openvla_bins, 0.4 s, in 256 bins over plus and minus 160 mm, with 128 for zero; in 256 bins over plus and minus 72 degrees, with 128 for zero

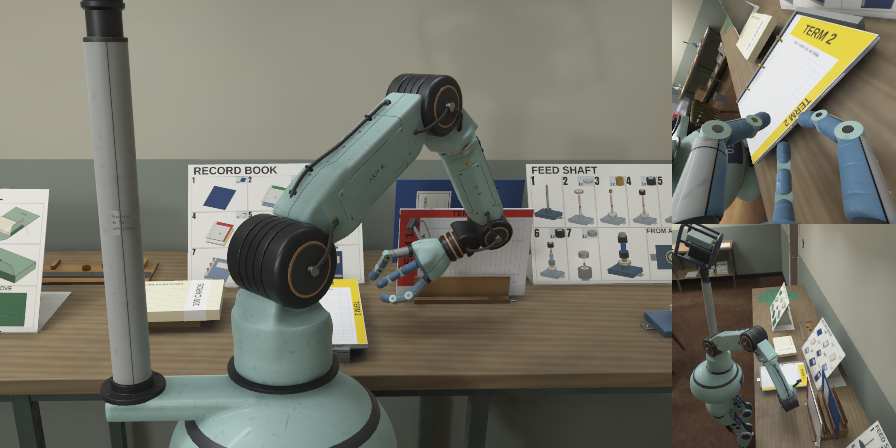R 95 126 1384, -86 49 16, 50 74 45, 38, tips 0 -26 147, 23 14 147, -25 14 147. Base. Camera 683, 1 -94 -34

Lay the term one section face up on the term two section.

155 97 119 144 117 108 64 128 128 128 128 127 128 128 128 128 128 128 128
